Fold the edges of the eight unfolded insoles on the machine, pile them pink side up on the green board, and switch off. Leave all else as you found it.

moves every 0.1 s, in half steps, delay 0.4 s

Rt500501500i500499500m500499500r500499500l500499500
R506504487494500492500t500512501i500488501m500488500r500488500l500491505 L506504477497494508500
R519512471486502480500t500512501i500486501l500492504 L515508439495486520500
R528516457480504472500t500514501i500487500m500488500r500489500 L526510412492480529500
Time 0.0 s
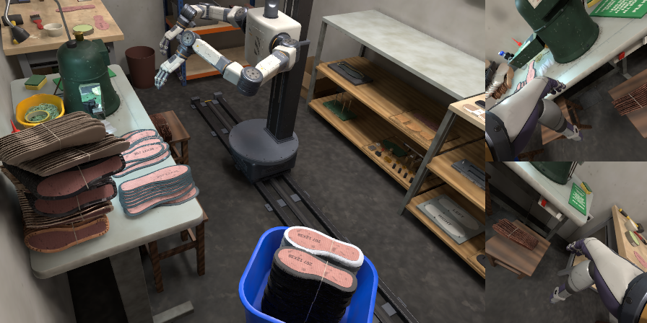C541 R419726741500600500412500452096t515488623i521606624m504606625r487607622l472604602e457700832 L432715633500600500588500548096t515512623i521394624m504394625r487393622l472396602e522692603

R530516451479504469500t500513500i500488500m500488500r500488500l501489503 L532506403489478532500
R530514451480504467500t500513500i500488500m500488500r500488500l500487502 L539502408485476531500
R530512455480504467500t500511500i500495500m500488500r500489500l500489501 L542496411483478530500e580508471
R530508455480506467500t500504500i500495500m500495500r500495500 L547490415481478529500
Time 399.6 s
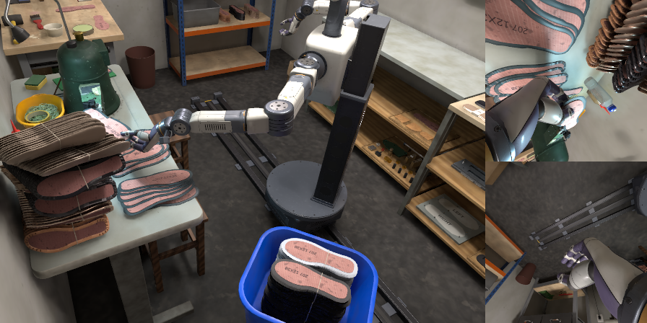C541 R574705802426531560524595480020t515529624i521565625m504564625r488565621l473568609e676657750 L413700507402490518511401508000t515464624i521449625m504448623r487452622l472450609e543668502

L488500485500512500500
L486500485500514500500
L486500487500514500500
L489500488500512500500i500508497
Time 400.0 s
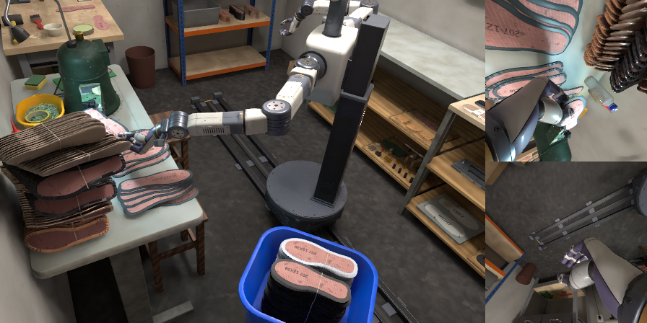C541 R573705802426531560524595480020t515529624i521565625m504564625r488565621l473568609e676657750 L411700505403490523512401507000t515464624i521449625m504448623r487452622l472450609e541669503

L494500492499512502500
L501500496499508502500
L504498499500506500500
L504500501500506500500
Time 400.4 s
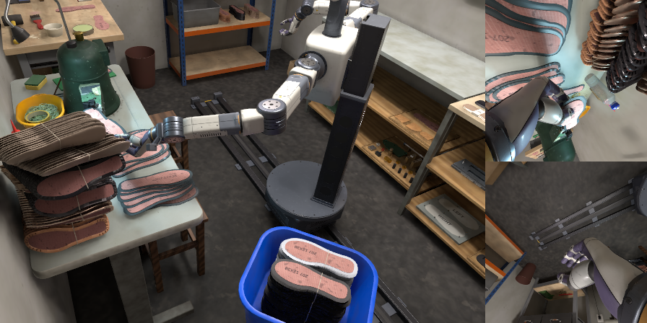C541 R574705802426531560524595480020t515529624i521565625m504564625r488565621l473568609e676657750 L409700502406490532512401506000t515464624i521449625m504448623r487452622l472450609e537669505

L500498500500506500500
L498500499500506500500
L496500499500508500500
L492504497500510500500
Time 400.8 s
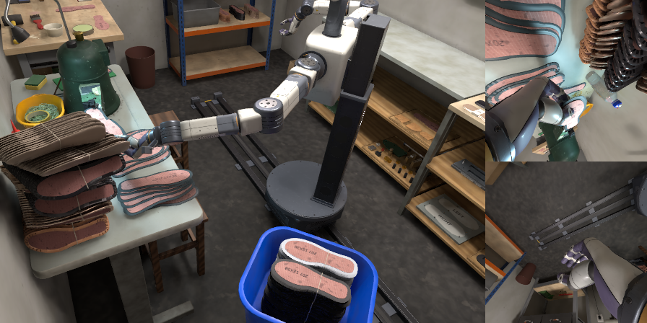C541 R573705802426531560524595480020t515529624i521565625m504564625r488565621l473568609e676657750 L409700502408490537513401505000t516463625i522449625m504448623r487451622l472450609e536669506

L486502493500510500500
L482502492500512500500
L482498492500512500500
L489500496
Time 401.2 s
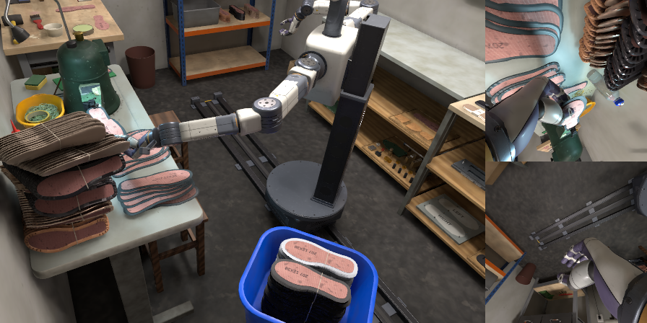C541 R574705802426531560524595480020t515529624i521565625m504564625r488565621l473568609e676657750 L409700502409490541513401505000t516463625i522449625m504448623r487451622l472450609e535669507

L494498498t500487496i499507497r500503498
hold
hold
hold
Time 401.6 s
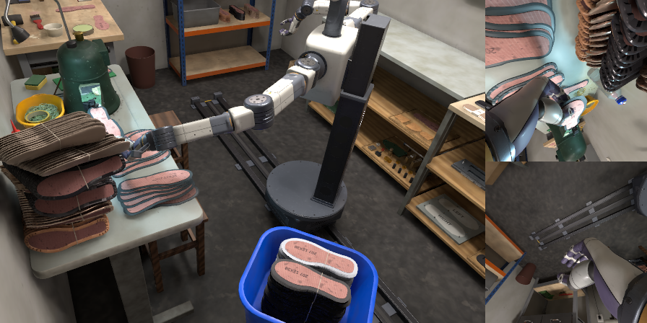C541 R573705802426531560524595480020t515529624i521565625m504564625r488565621l473568609e676657750 L406700501413490548514401503000t516463625i522449625m504448623r487451622l472450609e527669511

hold
R474498495502492501500t500487500i500513500m500513500r500511500l500512500 L516500491
R450498491503482503500 L532498481
R434498488505476504500r500510500l500510500 L547494474
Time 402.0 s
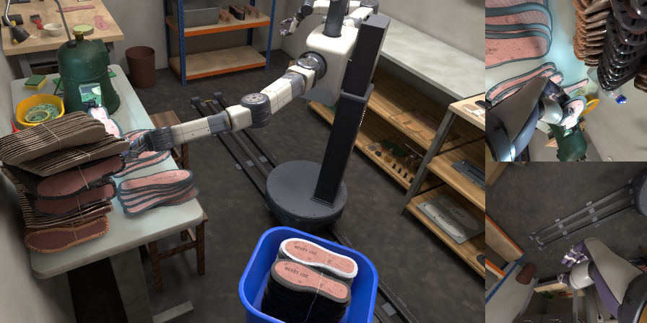C541 R574705802426531560524595480020t515529624i521565625m504564625r488565621l473568609e676657750 L405700501413490549514401503000t516463625i522448625m504448623r487452622l472450609e525669512

R435496486507476505500t500496500 L553488480
R438496483505478504500r500502500 L565484483500502500500
R441498480505478504500 L571478497
R440498479505476504500 L568478524500506500500e581514469
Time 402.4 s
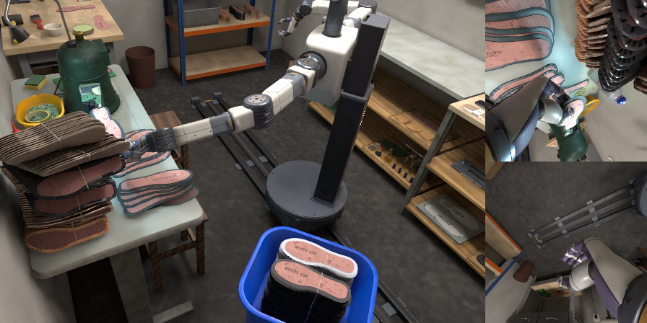C541 R567705801422530555524596483043t515518624i521576625m504576625r488575621l472578609e672660753 L409700499414490549514401503000t515463625i522448625m504448624r487452622l472450609e531669509

R440498477505476504500 L559480556500512500500
R442496473504478506500 L544484592500518500500
R443498470504478506500 L537490612500522500500
R445498468504476506500 L532490626500524500500
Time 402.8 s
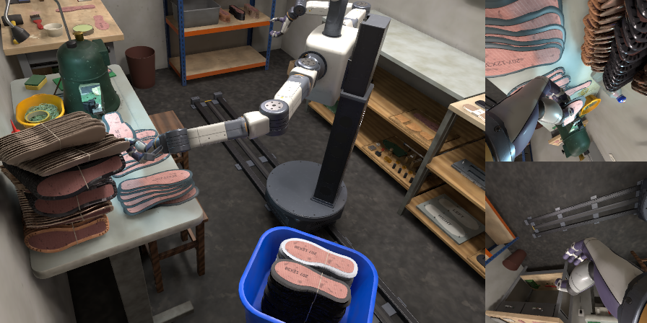C541 R554705797413526542524597491047t515516624i521578625m504577625r488578621l472580609e666664757 L422696496414490550513401504000t516463625i522448625m504448623r487452622l472450609e547670501

R448498467504476506500 L533492624500524500500
R449496463502476505500 L532492626500524500500e511500498
R451496459502478505500 L532494626500524500500e504504499
R456496457504478506500 L531496625500522500500
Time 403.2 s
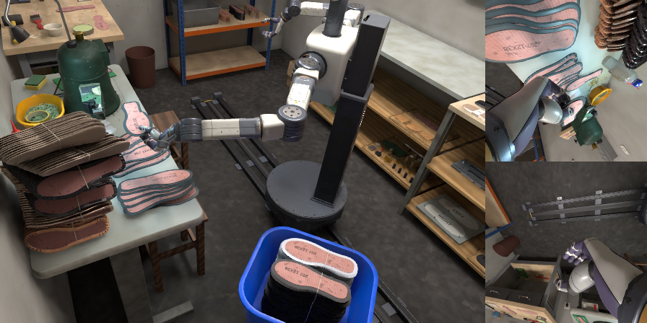C541 R544704791407522531522598497047t515516624i521578625m504577625r488578621l472580609e661666760 L430694512419490558514401502000t516463625i522448625m504448623r487452622l472450609e555671499

R455496453504476506500 L532498628500522500500
R457496453502476505500 L531498625500522500500
R460496452502478505500 L531498625502524501500
R461496448502478507500 L530500627502524501500
